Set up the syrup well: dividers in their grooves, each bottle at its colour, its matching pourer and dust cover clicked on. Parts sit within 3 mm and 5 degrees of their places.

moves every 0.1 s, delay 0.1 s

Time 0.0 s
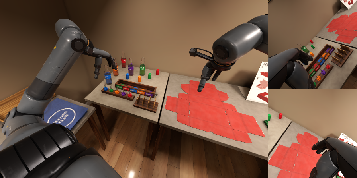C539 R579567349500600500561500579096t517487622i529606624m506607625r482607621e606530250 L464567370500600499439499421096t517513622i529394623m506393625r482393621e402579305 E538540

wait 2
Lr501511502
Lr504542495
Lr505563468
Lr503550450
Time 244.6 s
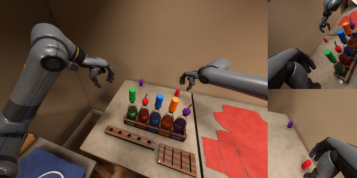C540 R583604386498600505480495598043t516517624i526576625m506577625r487540566e617539273 L466566342504600503432505427037t517480624i526427625m506427625r487460566e396583288 E508541

R507533542501519499500 L484508503499498501500
R507532536501516499500 L493506502
R506530528501514499500 L498502501500499500500
R503525517501509500500
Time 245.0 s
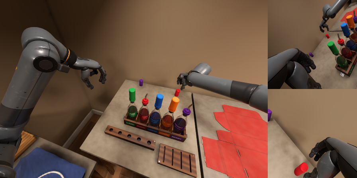C541 R586620404500600505508495600043t516517624i526576625m506577625r487540566e603552290 L459569343503600503434504425037t517480624i526427625m506427625r487460566e394585282 E508541

R501519506501504500500
R501511501
hold
hold
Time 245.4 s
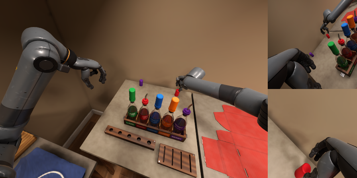C540 R586625406500600506512494599043t516517624i526576625m506577625r487540566e600556292 L459569343503600503434504425037t517480624i526427625m506427625r487460566e393585282 E508541

hold
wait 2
R501506500
R501513501
R500518501
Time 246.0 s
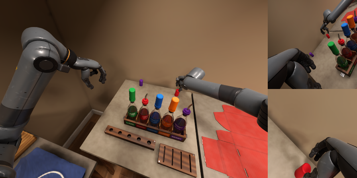C540 R587626406501600506512494599043t516517624i526576625m506577625r487540566e600556292 L459569343503600503434504425037t517480624i526427625m506427625r487460566e394585283 E508541

R500519501e494508503
R500517500e495506501
R500511499e497505501
R500506499
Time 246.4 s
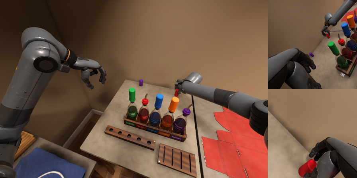C541 R587635406501600506512494599043t516517624i526576625m506577625r487540566e598561293 L459569343503600503434504425037t517480624i526427625m506427625r487460566e394585282 E508541

hold
hold
Rt500504500i500497500m500497500
Rt500506500i499494500m500495500
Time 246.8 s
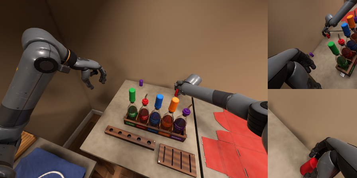C540 R587636406501600506512494599042t516518624i526576625m506576625r487540566e597561294 L459569343503600503434504425037t517480624i526427625m506427625r487460566e394585282 E508541

Rm500495500
Rt500504500i499494500m500495500
Rt500504500i499494500m500495500
Rt500504500i499494500m500495500
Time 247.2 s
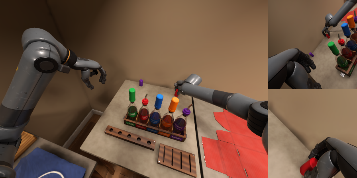C540 R587636406501600506512494599029t516524624i525568625m506569625r487540566e597561294 L459569343503600503434504425037t517480624i526427625m506427625r487460566e393585282 E508541

Rt500504500m500495500
Rt500499500i500499499m500495500
Rt501505499i500496499m500499499
Rt502513497i499492498m500496498r500500498
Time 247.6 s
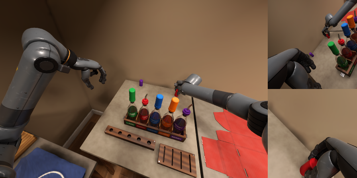C540 R587636406501600506512494599026t516523624i525566625m506566625r487540566e597561294 L459569343503600503434504425037t517480624i526427625m506427625r487460566e394585282 E508541

Rt502517496i499492498m500496498r500500497
Rm500495498r500500497
Ri499491498m500494498r500500497
Rt501515496r500500497
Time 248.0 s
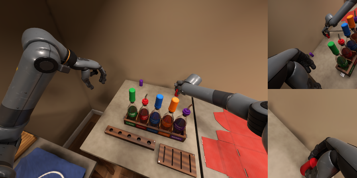C540 R587636406501600506512494599024t517526623i525565625m506566624r487540563e597561294 L459569343503600503434504425037t517480624i526427625m506427625r487460566e393585282 E508541

Rt501516496r500500497
Ri499490497m500493498r500500497
hold
R500499500t502517496r500501498
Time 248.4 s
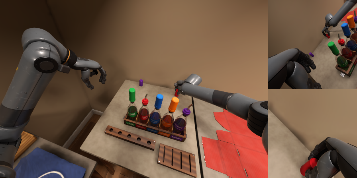C540 R587636406501600506512494599024t516526623i525565625m506566625r487540559e597561294 L459569343503600503434504425037t517480624i526427625m506427625r487460566e393585282 E508541

R499492499m500493497r500501498
R497484497t502518495
R490477491i499490497m500492497r500501499
R483473484t502519495
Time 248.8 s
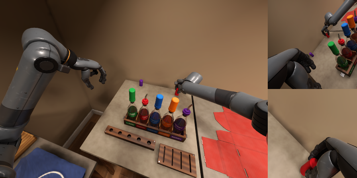C541 R585631405501600506512494599023t516526623i525565625m506566624r487541557e599559293 L459569343503600503434504425037t517480624i526427625m506427625r487460566e393585282 E508541

R476469478t503520495i499489497r500502499
R471466475t503520494e516477488
R468466473
R468468472m500491497
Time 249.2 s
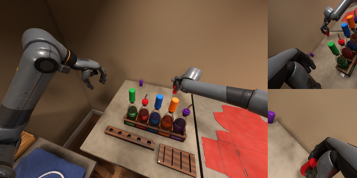C540 R572616394501600507512493599023t516526623i525565625m506566624r486543556e608549286 L459570343503600503434504425037t517480624i526427625m506427625r487460566e393586282 E508541

R468468472
R468468473
R467468472499500500500
R467469472
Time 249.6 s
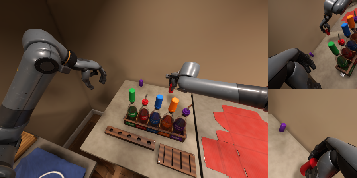C540 R560604383501600506512493599023t516526623i525565625m506566624r486543556e611544283 L459570343503600503434504425037t517480624i526427625m506427625r487460566e393586282 E508541

R467469472e499483498
R467469472e496481500
R467469472
R467469472
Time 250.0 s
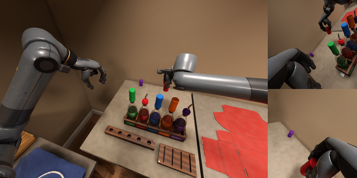C540 R544587369501600506512494599023t516526623i525565625m506566624r486543556e611535281 L459569343503600503434504425037t517480624i526427625m506427625r487460566e394585282 E508541

R466469472
R466470471
R466471471
R467471472499500499500
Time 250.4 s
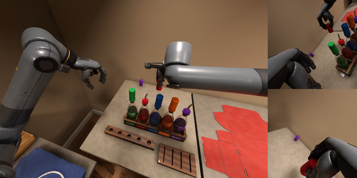C540 R529574356500600506512494599023t517526623i525565625m506566624r486543556e607529283 L459569343503600503434504425037t517480624i526427625m506427625r487460566e394585282 E508541

R467473472e483481509
R469476474e483481508
R475483479
R482492485
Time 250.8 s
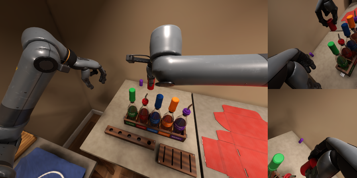C540 R517564345501600506512494599023t517526623i525565625m506566624r486543556e602523286 L459569343503600503434504425037t517480624i526427625m506427625r487460566e394585282 E508541

R491503492
R498511498
R500509500
R500503500
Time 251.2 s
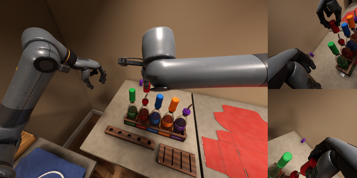C541 R514566342501600505512495599023t517526623i525565625m506566624r486543556e599522288 L459569343503600503434504425037t517480624i526427625m506427625r487460566e393585282 E508541

hold
hold
R500507500500500501500
R500515501501500502500
